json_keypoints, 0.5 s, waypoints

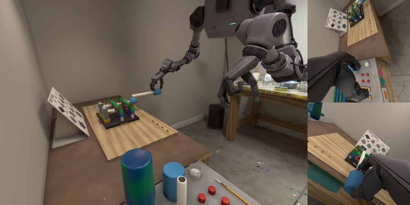R 310 -378 187, 11 0 -99, 99 -1 11, 49, tips 14 15 124, 23 79 125, 5 79 125, -12 43 56, -28 40 50. L 450 342 298, 4 38 -93, -52 80 30, 65, tips 15 -7 125, 24 -86 125, 5 -87 125, -11 -40 66, -27 -37 60. Base. Camera 931 581 466, -49 -81 -32, -84 53 -5
{"right": {"points": [296.7, -377.1, 306.3, 275.5, -377.4, 183.2, 344.2, -378.0, 190.8], "thumb": [14.5, 14.8, 124.2], "index": [23.4, 78.7, 125.2], "middle": [5.0, 79.0, 125.4], "ring": [-11.8, 43.0, 55.8], "little": [-27.7, 40.1, 50.4]}, "left": {"points": [444.5, 297.1, 408.8, 427.6, 376.1, 310.5, 471.7, 308.3, 285.0], "thumb": [15.2, -7.1, 124.6], "index": [24.1, -86.5, 125.3], "middle": [5.0, -87.3, 125.1], "ring": [-11.3, -40.3, 66.0], "little": [-27.0, -37.5, 59.5]}, "base": [0.0, 0.0, 0.000]}

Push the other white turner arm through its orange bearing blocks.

{"right": {"points": [295.3, -378.8, 238.3, 281.3, -379.2, 115.9, 336.3, -379.6, 122.1], "thumb": [18.5, 45.8, 117.2], "index": [22.4, 63.6, 122.4], "middle": [5.0, 63.7, 121.3], "ring": [-11.7, 43.0, 55.8], "little": [-27.3, 39.4, 50.9]}, "left": {"points": [445.3, 296.7, 408.3, 427.8, 376.4, 310.6, 472.0, 308.9, 284.4], "thumb": [15.3, -7.1, 124.5], "index": [24.5, -86.3, 125.6], "middle": [5.0, -87.8, 125.2], "ring": [-11.3, -40.3, 65.3], "little": [-27.1, -37.2, 59.8]}, "base": [-0.1, 0.5, 0.000]}
